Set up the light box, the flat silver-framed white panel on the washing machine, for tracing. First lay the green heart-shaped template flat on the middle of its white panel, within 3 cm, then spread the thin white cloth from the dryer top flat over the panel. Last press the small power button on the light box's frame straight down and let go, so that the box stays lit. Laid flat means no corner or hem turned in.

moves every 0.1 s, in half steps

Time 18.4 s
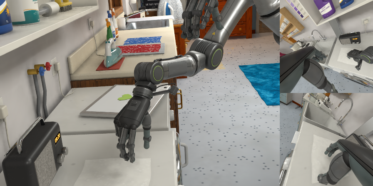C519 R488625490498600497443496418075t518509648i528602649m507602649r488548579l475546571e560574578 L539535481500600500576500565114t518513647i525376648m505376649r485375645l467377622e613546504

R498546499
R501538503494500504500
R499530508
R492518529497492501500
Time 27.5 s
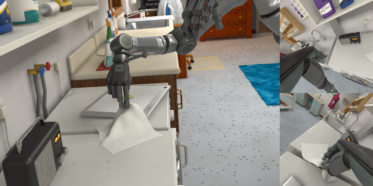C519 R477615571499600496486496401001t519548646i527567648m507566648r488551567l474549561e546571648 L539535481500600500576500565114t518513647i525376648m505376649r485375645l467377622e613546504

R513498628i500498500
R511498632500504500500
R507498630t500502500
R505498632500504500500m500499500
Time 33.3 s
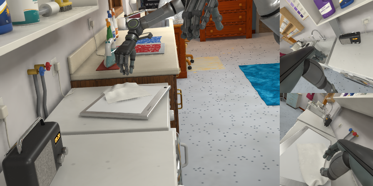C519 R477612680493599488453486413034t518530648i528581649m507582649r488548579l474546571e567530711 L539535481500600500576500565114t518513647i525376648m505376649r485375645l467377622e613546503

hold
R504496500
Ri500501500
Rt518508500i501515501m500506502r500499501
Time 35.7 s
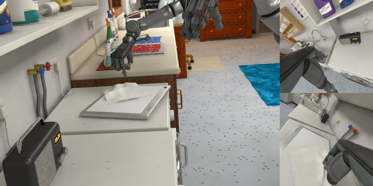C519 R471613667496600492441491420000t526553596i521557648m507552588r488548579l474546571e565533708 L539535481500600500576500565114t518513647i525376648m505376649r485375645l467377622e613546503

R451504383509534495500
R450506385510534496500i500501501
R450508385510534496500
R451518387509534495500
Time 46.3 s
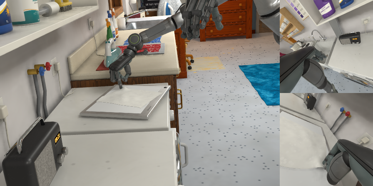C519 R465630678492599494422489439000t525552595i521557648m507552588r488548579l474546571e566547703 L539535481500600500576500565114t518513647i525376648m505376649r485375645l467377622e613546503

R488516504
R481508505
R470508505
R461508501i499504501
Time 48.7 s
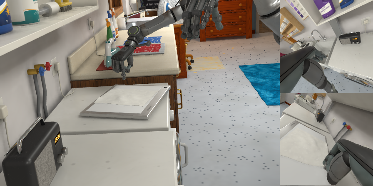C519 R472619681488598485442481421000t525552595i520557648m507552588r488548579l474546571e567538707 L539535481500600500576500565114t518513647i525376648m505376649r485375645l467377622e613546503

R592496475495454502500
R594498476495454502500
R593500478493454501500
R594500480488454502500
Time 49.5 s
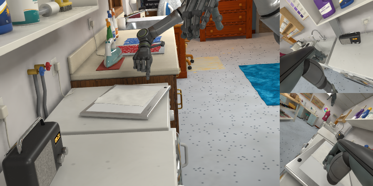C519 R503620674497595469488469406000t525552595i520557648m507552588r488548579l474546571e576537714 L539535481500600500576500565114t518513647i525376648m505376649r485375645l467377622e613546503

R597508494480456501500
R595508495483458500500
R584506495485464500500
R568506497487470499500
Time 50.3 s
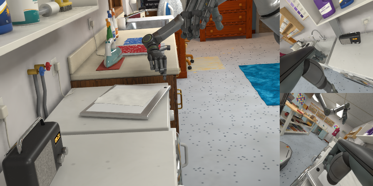C519 R522622673507591459516458411000t525552595i520557648m507552588r488548579l474546571e580542714 L539535481500600500576500565114t518513647i525376648m505376649r485375645l467377622e613546503

R504498500
hold
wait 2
R503516497
R503532497
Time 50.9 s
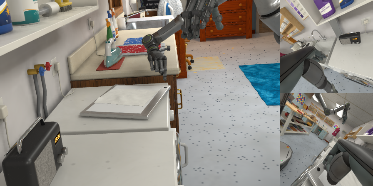C519 R522623673508591459516458411000t525552595i520557648m507552588r488548579l474546571e580542714 L539535481500600500576500565114t518513647i525376648m505376649r485375645l467377622e613546503

R503540497
R503534497
R503528499500500500500
R503522499
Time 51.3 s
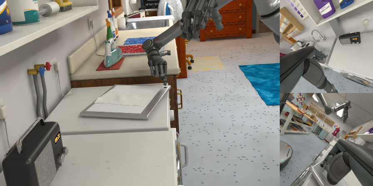C519 R522629673508591458516458411000t525552595i520557648m507552588r488548579l474546571e579549710 L539535481500600500576500565114t518513647i525376648m505376649r485375645l467377622e613546503

R503518499
R504512500
hold
Ri500499500
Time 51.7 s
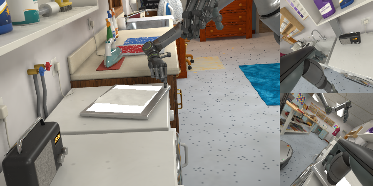C519 R522632672508591458516457411000t525552595i520557648m507552588r488548579l474546571e579551708 L539535481500600500576500565114t518513647i525376648m505376649r485375645l467377622e613546503

hold
hold
R503480499
R503460499i500501500
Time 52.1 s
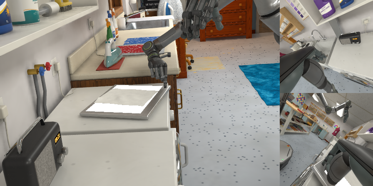C519 R522631672508591458516458411000t525552595i521555648m507552588r488548579l474546571e579551708 L539535481500600500576500565114t518513647i525376648m505376649r485375645l467377622e613546503

R503438503
R503426508
R501416518
R499410528i500502501
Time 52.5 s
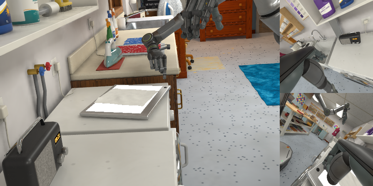C519 R522619674508591459516458411000t525552596i521554647m507552588r488548579l474546571e580541714 L539535481500600500576500565114t518513647i525376648m505376649r485375645l467377622e613546503

R498408536
R499410539
R501422535
R500438526i499501500
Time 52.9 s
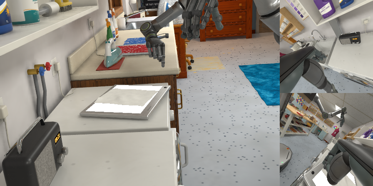C519 R521605680508591459516458411000t525552596i521556648m507552588r488548579l474546571e579526719 L539535481500600500576500565114t518513647i525376648m505376649r485375645l467377622e613546503

R502460516
hold
hold
hold
hold
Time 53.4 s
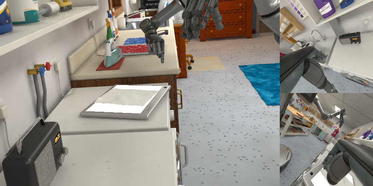C519 R521602682508591459516458411000t525552596i521555647m507552588r488548579l474546571e578521720 L539535481500600500576500565114t518513647i525376648m505376649r485375645l467377622e613546503

Rt500501503i499505502m500500501
Rt499499520i498522505m500501511r500499505l500499501
Rt496479545i497543505m498514538r499502530l501497517
Rt493451549i503556502m498548556r497534560l498512545
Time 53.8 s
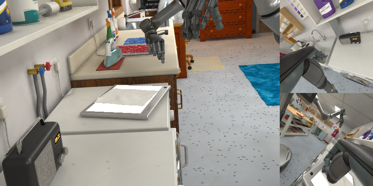C519 R521602682508591458516458411000t524551616i519571652m507552602r488546587l474544575e578522720 L539535481500600500576500565114t518513647i525376648m505376649r485375645l467377622e613546503

Rt494439531i504547498m498563548r496566559l493549556
Rt497456510i503528497m498551523r498568535l492573535
Rt499479499i503513497m500525503r500544508l495564507
Rt500492498i503511497m500515499r501520499l499533493
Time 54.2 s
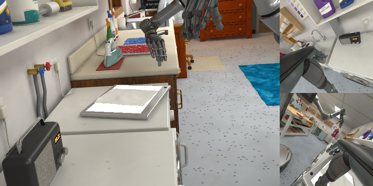C519 R521602682508591458516458411108t518491648i523619650m504615649r485617646l466616626e578522720 L539535481500600500576500565114t518513647i525376648m505376649r485375645l467377622e613546503

Rr500510498l500512495
Ri501504499l500505498
Rr500503499
hold
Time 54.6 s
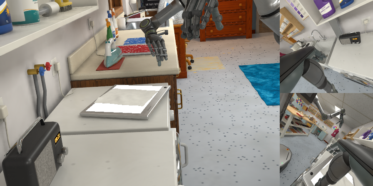C519 R521602682508591458516458411114t518488647i525624648m504624649r485625645l466622623e578522720 L539535481500600500576500565114t518513647i525376648m505376649r485375645l467377622e613546503

Rl501500500
Rl501499501
hold
Rl500501500
hold
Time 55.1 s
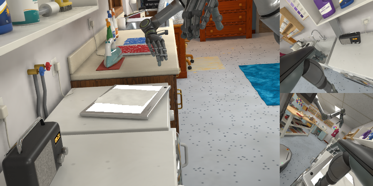C519 R521602682508591458516458411114t518488647i525624648m504624649r485625644l467622623e578522720 L539535481500600500576500565114t518513647i525376648m505376649r485375645l467377622e613546503

hold
hold
hold
hold
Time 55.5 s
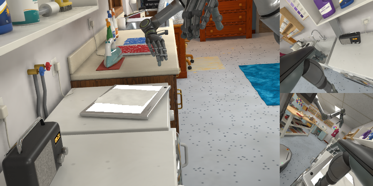C519 R521602682508591458516458411114t518488647i525624648m504624649r485625644l467622623e578522720 L539535481500600500576500565114t518513647i525376648m505376649r485375645l467377622e613546503

hold
hold
hold
hold
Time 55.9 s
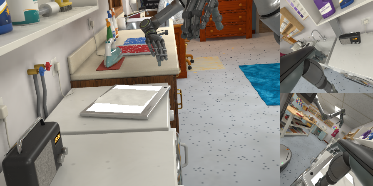C519 R521602682508591458516458411114t518488647i525624648m504624649r485625644l467622623e578522720 L539535481500600500576500565114t518513647i525376648m505376649r485375645l467377622e613546503

done
